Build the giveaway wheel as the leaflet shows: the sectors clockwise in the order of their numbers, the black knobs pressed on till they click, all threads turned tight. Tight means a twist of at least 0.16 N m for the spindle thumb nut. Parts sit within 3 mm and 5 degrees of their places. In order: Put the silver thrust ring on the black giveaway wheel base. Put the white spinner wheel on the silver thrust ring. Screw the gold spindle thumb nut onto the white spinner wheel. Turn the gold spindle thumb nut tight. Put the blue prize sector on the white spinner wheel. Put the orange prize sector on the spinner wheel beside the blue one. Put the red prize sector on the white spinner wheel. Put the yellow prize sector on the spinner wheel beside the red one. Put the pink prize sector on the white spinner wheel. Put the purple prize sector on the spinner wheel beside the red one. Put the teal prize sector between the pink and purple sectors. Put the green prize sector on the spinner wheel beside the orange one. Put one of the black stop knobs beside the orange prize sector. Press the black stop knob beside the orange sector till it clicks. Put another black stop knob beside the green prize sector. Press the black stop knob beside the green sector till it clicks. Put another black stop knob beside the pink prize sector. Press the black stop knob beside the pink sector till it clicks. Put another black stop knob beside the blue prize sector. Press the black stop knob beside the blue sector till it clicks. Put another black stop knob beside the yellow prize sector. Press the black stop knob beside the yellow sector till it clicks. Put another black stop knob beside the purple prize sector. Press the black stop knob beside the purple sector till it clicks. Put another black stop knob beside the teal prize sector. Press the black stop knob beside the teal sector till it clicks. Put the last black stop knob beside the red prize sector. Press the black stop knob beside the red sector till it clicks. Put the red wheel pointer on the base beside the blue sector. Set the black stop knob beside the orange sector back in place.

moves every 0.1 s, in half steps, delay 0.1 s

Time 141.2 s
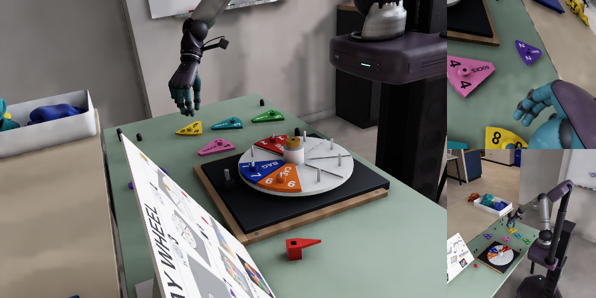C527 R465591507500600500466500406030t515524625i524570625m506569626r490540566l479539560e535479544

R490510506500452500500
R491508504500450500500
R490508506500452500500
R490508506500452500500
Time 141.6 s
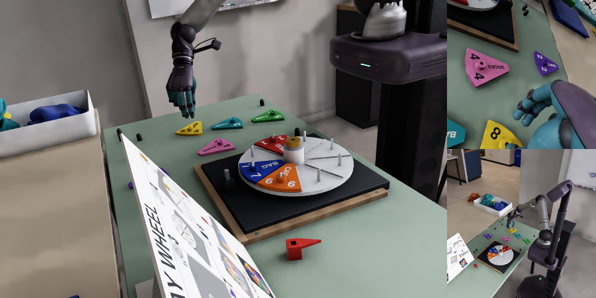C527 R463593508500600500493500400030t515524625i524570625m506569626r490540566l479539560e530486543

R490508506500452500500
R490510506500450500500
R491512504500452500500
R493522504500460500500
